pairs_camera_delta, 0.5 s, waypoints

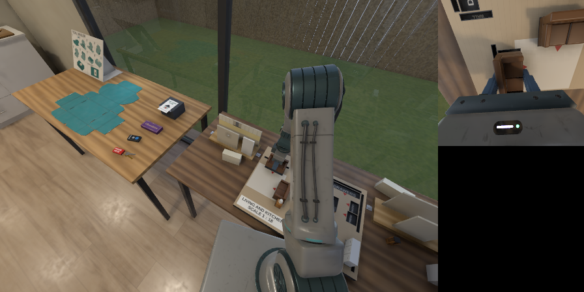R 283 84 852, 0 63 78, -54 65 -53, 50. Base. Camera 777, 0 -63 -78

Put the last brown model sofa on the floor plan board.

position x=+1 y=+11 z=+12 rotation rx=+0.2 ry=-0.1 rz=+0.0 grip=-13 | base forward=+0 left=+0 turn_left=+0.0
